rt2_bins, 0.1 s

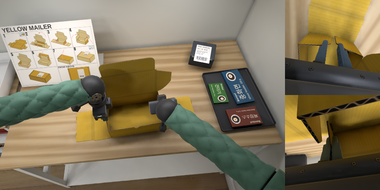R 721 -483 47, 62 -4 -78, 6 100 0, 2. L 702 -236 76, 0 0 -100, 100 -7 0, 24. Base. Camera 298 -343 832, 52 -8 -85, -22 -97 -4

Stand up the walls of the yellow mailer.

0 128 128 128 128 128 128 195 128 128 128 128 128 128 195 128 128 128
